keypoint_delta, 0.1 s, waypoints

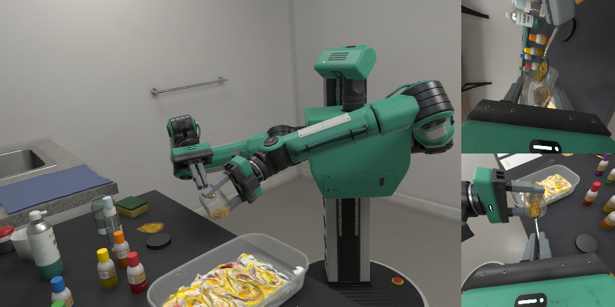R -114 349 885, 28 60 -75, -94 0 -35, 7. L -79 358 775, -80 37 -46, 32 93 19, 57. Camera 480, -3 29 96, 99 10 0

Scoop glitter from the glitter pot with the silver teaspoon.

R498496505493503500505503505 L500500500494484497506516503
